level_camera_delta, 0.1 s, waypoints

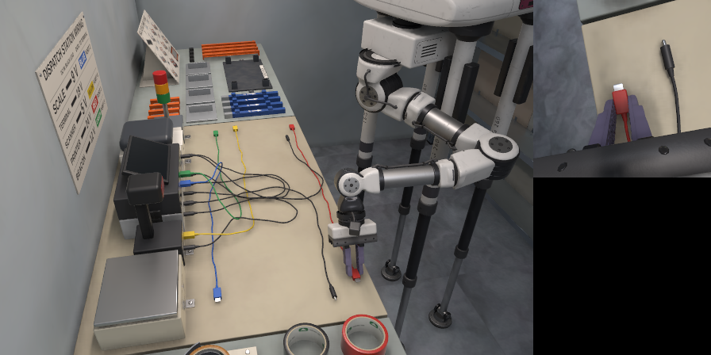R 200 813 751, 7 90 -43, -99 0 -16, 18. Base. Camera 1649, -1 57 82, 100 2 0

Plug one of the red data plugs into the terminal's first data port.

R490461500500500500482 B500500500
